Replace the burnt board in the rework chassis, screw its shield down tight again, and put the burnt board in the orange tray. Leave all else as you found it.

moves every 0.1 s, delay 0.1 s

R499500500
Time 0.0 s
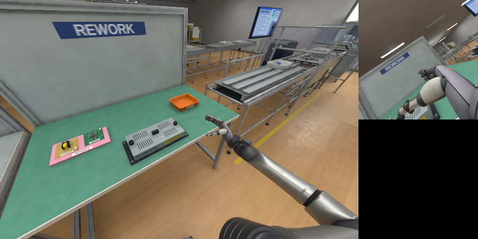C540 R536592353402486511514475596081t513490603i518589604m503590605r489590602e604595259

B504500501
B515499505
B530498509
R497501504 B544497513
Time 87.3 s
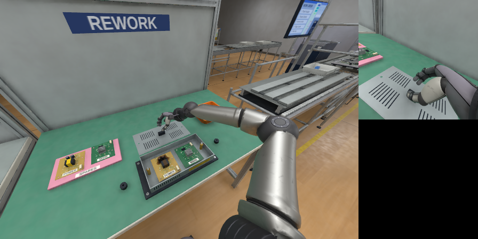C540 R481607364452585478447492585027t512520604i520559605m505559605r491534556e573560309

R520497433496502500500
R519500433496502500500
R517502438496501500500
R515503446497501500500
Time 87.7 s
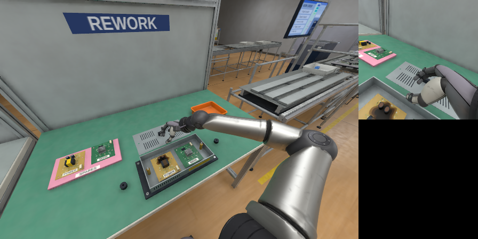C540 R488605342451584476450496587032t512517604i520561605m505562605r491534556e588566298

R511506460497501499500
R507508473497501499500e509530487
R504506485e505514492
hold
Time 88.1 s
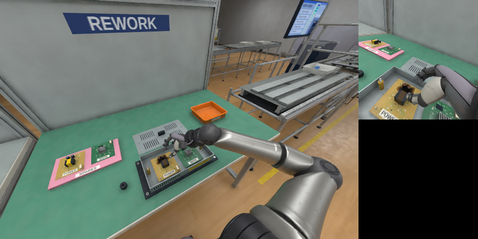C540 R493606326451583474452499588032t512517604i520561605m505562605r491534556e595582291

R500501498
hold
hold
hold
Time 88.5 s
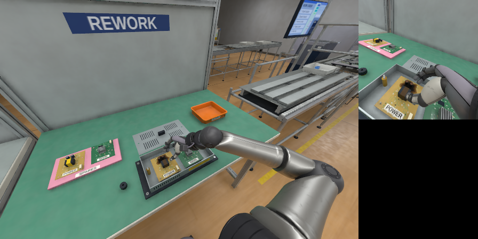C540 R493607324451583473452500588032t512517604i520561605m505562605r491534556e596583290

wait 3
R499500500
hold
hold
R495507498
R491513495
R490520494
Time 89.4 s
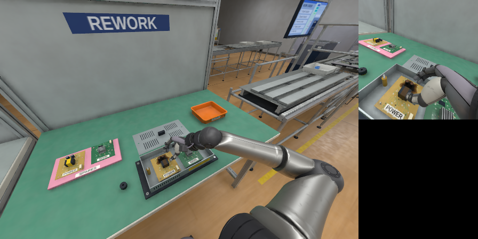C540 R492609324451583473452500588032t512517604i520562605m505562605r491534556e596582290

R492523495
R495523497
R497520499
R499513499500501500500
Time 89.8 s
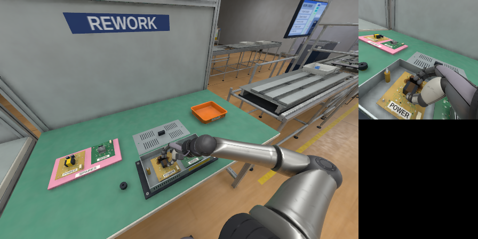C540 R490616323451583473451500587032t512517604i520562605m505562605r491534556e595580291

R499506500t500504500i500497500m500496500
Rt500512500i500489500m500488500
hold
Rt501502500i499500500m500500499
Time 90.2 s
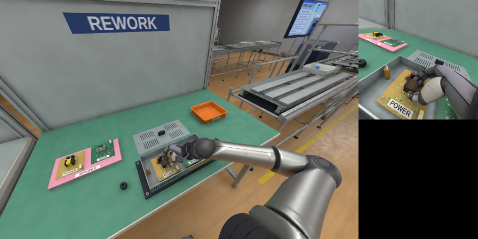C540 R490619323451583473452500588023t512521605i520556605m505556606r491534556e595580292

Rt501507498i499501499m500500498r500500498
Rt501511496i499499498m500498497
Rt501510497i500497499r500500497
Rt501511497i500494499m500494498
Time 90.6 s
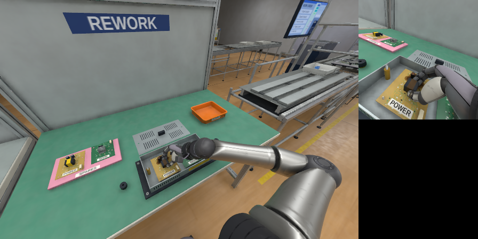C540 R490619323451583473452500588022t513522604i519557605m505557605r491534554e595580292

Rt501510498r500500498
Rr500500498
Rm499495499r500500498
hold
Rr500501498
hold
R499498499
R499490499t501511497r500501498
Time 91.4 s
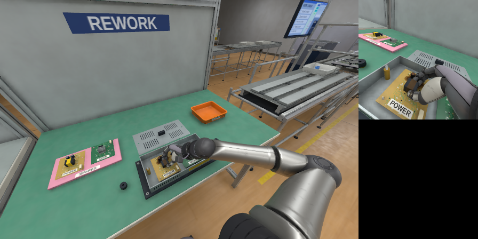C540 R490619323451583473452500588022t512522604i520556605m505557605r491535549e595580292

R499480499
R500468500500502500500
R501461502500505500500
R509466512500511500500
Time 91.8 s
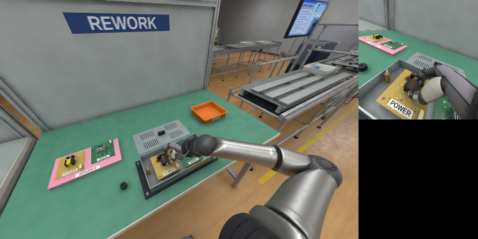C540 R490613323451583474453500588022t512522604i520557605m505557605r491536548e595580291

R518477524500517500500
R527489538500521500500
R532495546500522500500
R535498550500522500500
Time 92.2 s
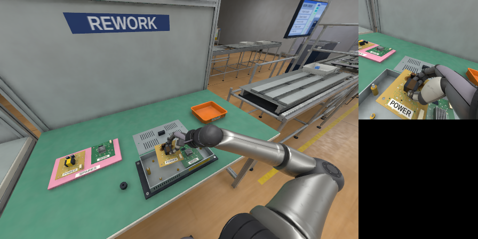C540 R495604331446583483469500595022t513522604i520557605m505557605r491536547e596582290

R535499551500523499500
R536500552500524499500
R535500552501524499500
R535500551501524500500
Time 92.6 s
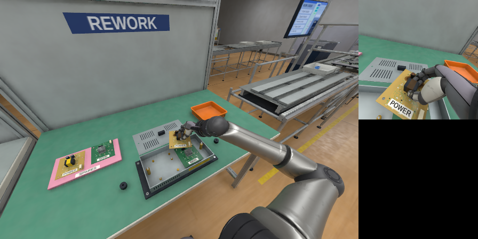C540 R508604349444583497496501600022t512522604i520557605m505557605r491536547e597584288

R535499551501524500500
R535499551500525500500
R535499551500525499500
R534499551500524499500
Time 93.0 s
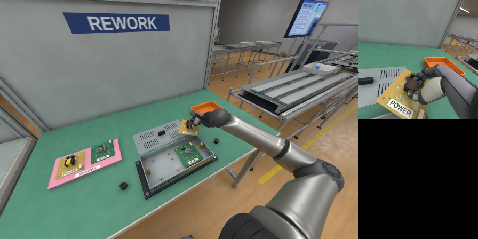C540 R521604368445583514526501597022t512522604i520557605m505557605r491536547e595581291

R534499551501524499500
R534499552501524500500
R534499551501524500500
R534499552500523499500
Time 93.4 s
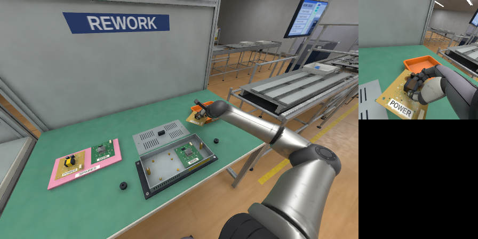C540 R533604387452583529553501585022t512522604i520557605m505557605r491536547e591571296

R533499551501522499500
R532503549501522499500
R528508544501522500500
R520512532501521500500
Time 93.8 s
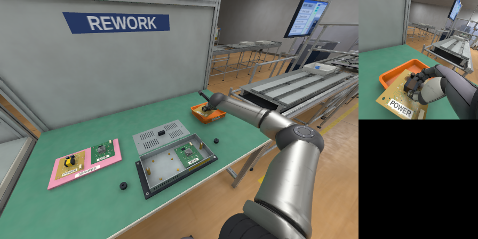C540 R546604406462583541574500567022t513522604i520557605m505557605r491536547e580562305

R511514519501518500500t500510498r500500499
R503510507501511499500
hold
R499500499500502500500
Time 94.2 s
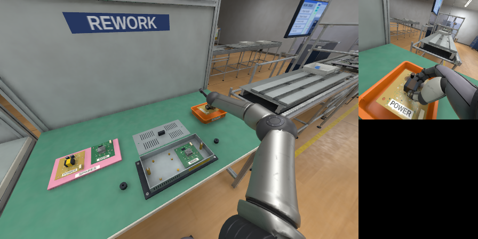C540 R552609415472583549587500550022t512522604i520557605m505557605r491536547e570561311

R500499499500501500500
hold
hold
hold
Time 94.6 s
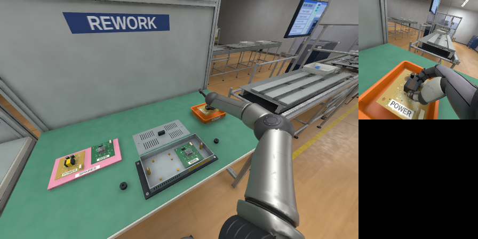C540 R552609415473583549588500548022t512522604i520556605m505557605r491536547e569561312

hold
hold
R499497498
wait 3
R500508500500500501500
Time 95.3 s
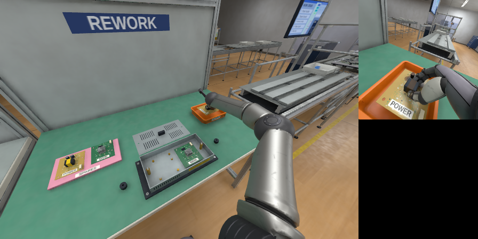C540 R552609415473583549588500548022t512522604i520556605m505557605r491536547e570561312

R500518500501501501500
R499528500501501501500
R499529500501501501500
R499524499
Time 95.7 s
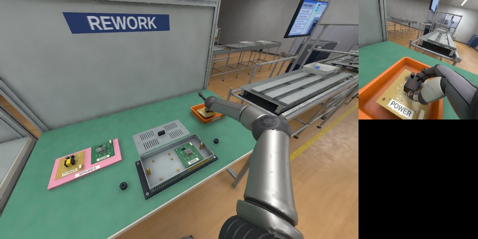C540 R552616415473582550588501547022t512522604i520556605m505557605r491536547e569562312

R500515499
R500507499
Rt501508498i499496499m500496499
Rt500503500i500499500m500499500
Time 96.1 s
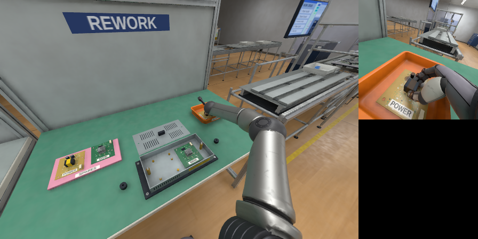C540 R552622415472582550588501547022t512522604i520556605m505557605r491536547e568564314

R499499499500501500500t500499500i500501500m500501500
Rt500498500i500502500m500502500
Rt500497500i500503500m500503500
Rt500496500i500504500m500504500
Ri500503500m500503500r500500501
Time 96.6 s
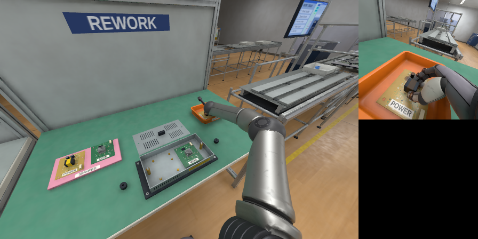C540 R552622415473582550589501546026t512520605i520559605m505559605r491536547e567564314

Rr500499504
R500497499t501499500r500499505
R500489499
R499478498500499500500r500499504
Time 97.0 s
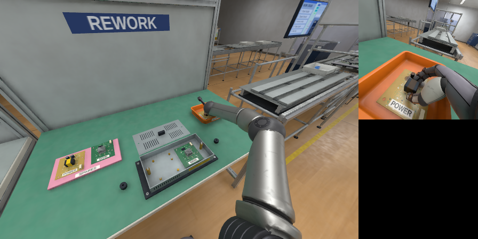C540 R552622415473582550589501546032t512517605i520562605m505562605r491535550e567564314

R493463495500492500500r500499504
R484454490500486500500
R466461481500482500500e518489486
R448475471500483500500e514492489
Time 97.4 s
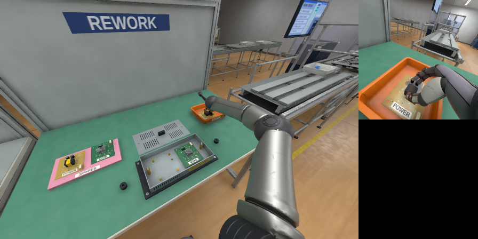C540 R550611414469582548585501553032t512517605i520562605m505562605r491534555e571561311

R436489465500483500500e508494493
R431495463500483500500e502494496
R431499463500482500500
R431499463500482500500
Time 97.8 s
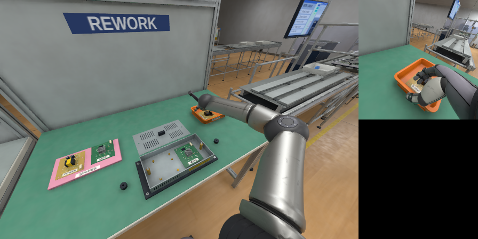C540 R530605403460582541572501570032t512517605i520562605m505562605r491534555e574558308

R432499462500482500500
R432499462500482500500
R431499462500481500500
R431499463500481500500e477491509
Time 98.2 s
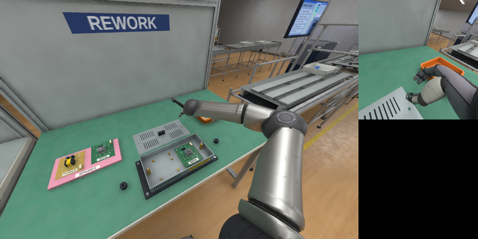C540 R505605390452582531555500583032t512517605i520562605m505562605r491534555e570554309

R431500463500482500500e473492510
R431500463500482500500e470492510
R431500462500482500500e465491509
R431499463500482500500e463491508
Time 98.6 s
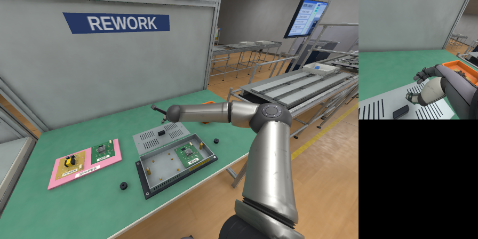C540 R481605377447582520535500594032t512517605i520562605m505562605r491534555e561551312

R431499463500482500500e460492507
R431498463500482500500e457494506
R431499463500482500500e455496504
R431499462500482500500e454499503
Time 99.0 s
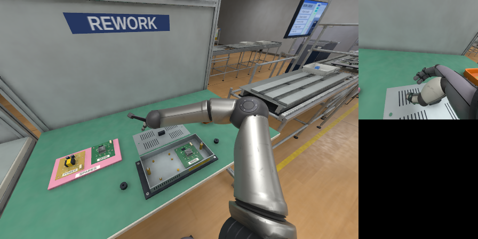C540 R456605363444582508514500599032t512517605i520562605m505562605r491534555e547548315

R431499463500482500500
R431499462500482500500
R430499462500482500500
R430499462500482500500
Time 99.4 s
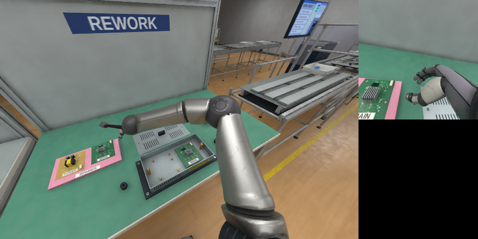C540 R432605350444583495492500600032t512517605i520562605m505562605r491534555e530548315

R431499463500482500500e448514491
R432499463500483501500e448519489
R435501465500485501500e450522486
R441502468501486501500e453523484
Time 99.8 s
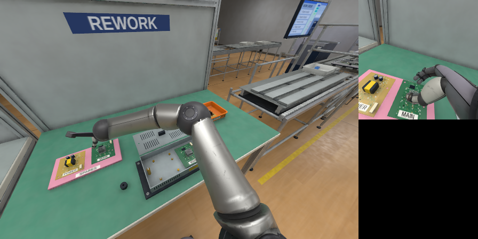C540 R407605336447583483470501595032t512517605i520562605m505562605r491534555e511552312

R455505476501487500500
R470508484501489500500
R485506493500493501500
R494503497500496501500
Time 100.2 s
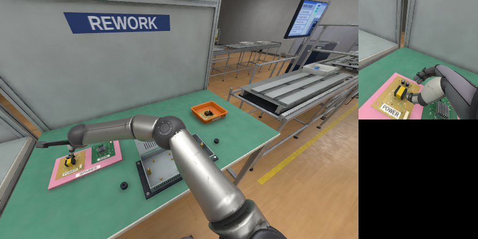C540 R390607327451583475455500589032t512517605i520562605m505562605r491534555e497560307

hold
hold
hold
hold
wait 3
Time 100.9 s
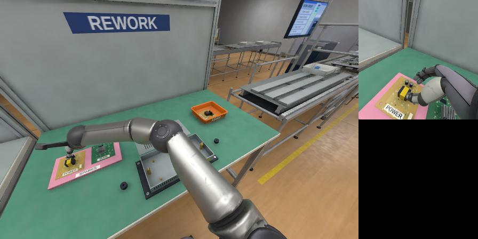C540 R389608326451583473452500588032t512517605i520562605m505562605r491534555e496561307

R501499499
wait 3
R496506497
R492513495
R490521493
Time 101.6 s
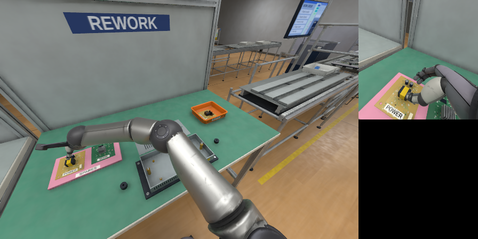C540 R388609326451583473452500588032t512517605i520562605m505562605r491534555e496561307

R492524495
R496523496
R499520499
R500512499
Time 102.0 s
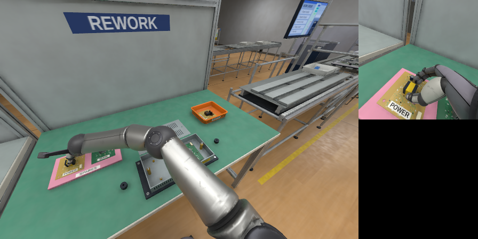C540 R386617324451583473452500588032t512517605i520562605m505562605r491534555e492566305

Rt500505500i500496500m500496500
Rt500512500i500488500m500488500
Rt500505499i500498499m500498499
Rt500501500i500499500m500499500
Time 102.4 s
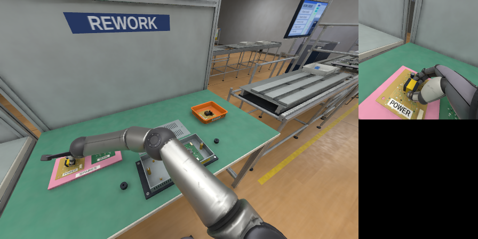C540 R385620325451583473452500588023t512521605i520556606m505557606r491534555e491567305

Rt501505498i499498499m500499499
Rt501509498i499495499m500495499r500500498
Rt501512497i499493499m500493498
Rr500500498
Rr500500498
Rm500495498r500500498
Rt501512497r500500498
hold
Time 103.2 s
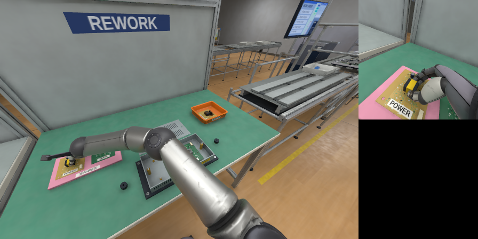C540 R385620324451583473452500588022t512522604i520556606m505556605r491534552e491567305

Rr500500498
hold
R500498499
R500489499r500501498
R501478499e504493502
R506463499e511483504
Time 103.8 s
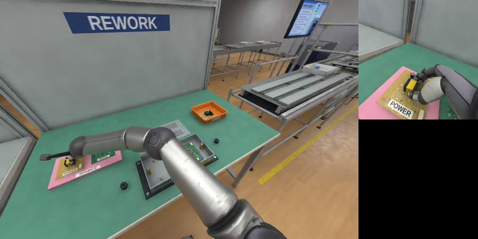C540 R385618324451583473452500588022t512522604i520556606m505556605r491535549e492567305

R515454499e519474507
R533461499r500501499e535467514
R551475498e550466519
R564489499e560469520
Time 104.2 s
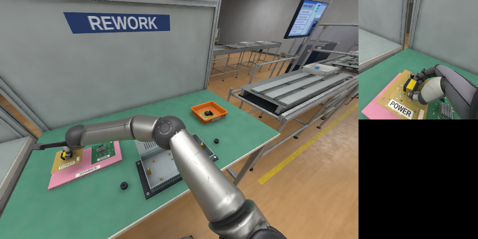C540 R392605324451583473452500588022t512522604i520556606m505556605r491536547e498559308

R568495498e563475517
R569498497e563481513
R568500497e565488510
R569500498
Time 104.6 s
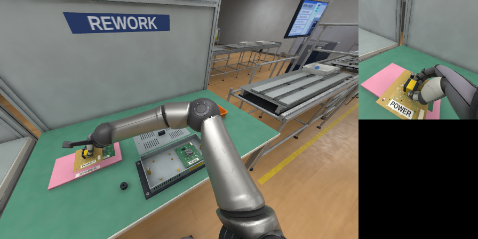C540 R416603324450583473452499588022t512522604i520556606m505556605r491536547e519549314

R568500498
R568500498
R568500497
R568501498
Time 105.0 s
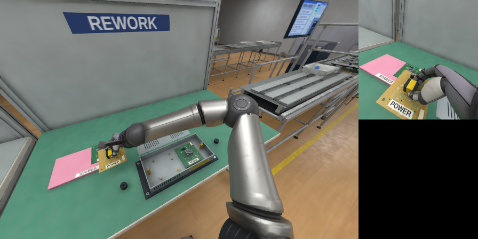C540 R440603324450583473452499588022t512522604i520556606m505556605r491536547e543547315

R568501498
R568501498e571525478
R567500497e571536473
R567500497
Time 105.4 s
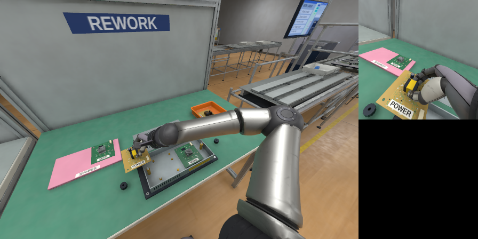C540 R464603324450583473452499588022t512522604i520556606m505556605r491536547e568552309

R565503498
R556513497
R543524497
R526529498
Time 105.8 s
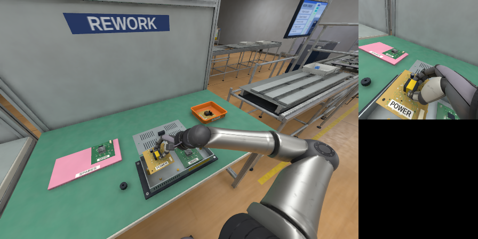C540 R485605323450582473452499588022t512522604i520556606m505556605r491536547e590570297

R512527499
R503517500
hold
R499502500
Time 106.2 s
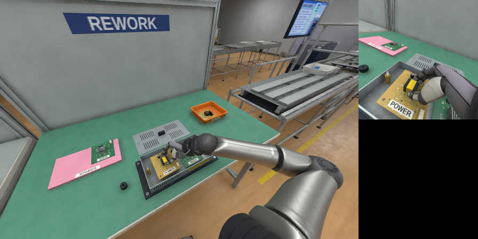C540 R490613323451583473452500588022t512522604i520556606m505556605r491536547e595581291

hold
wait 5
R498500500
hold
hold
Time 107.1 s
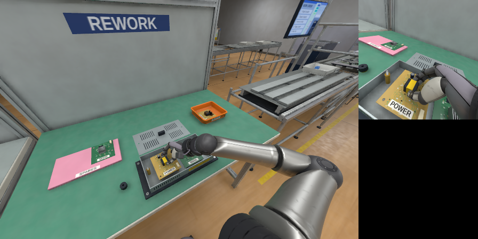C540 R490614323451583473452500588022t512522604i520556606m505556605r491536547e595580291

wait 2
R499500499
R499503499499501502500
R499505499498502503500
R500506500498502504500
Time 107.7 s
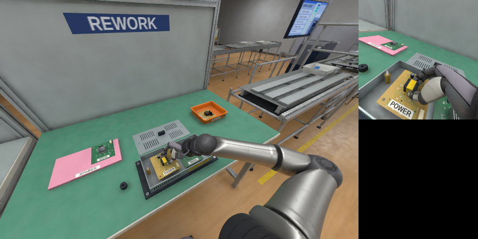C540 R490614323450582473452500588022t512522604i520556606m505556605r491536547e595580291

R500506500
R499506500500500501500
R499506499
R499506499
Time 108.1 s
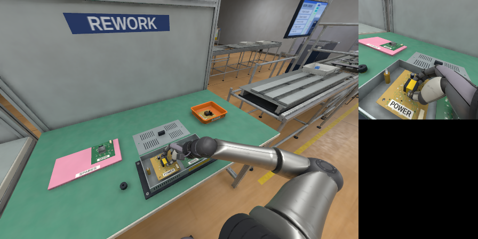C540 R490617323447580472454500589022t512522604i520556606m505556605r491536547e596582290

R499506499
R499505500
hold
hold
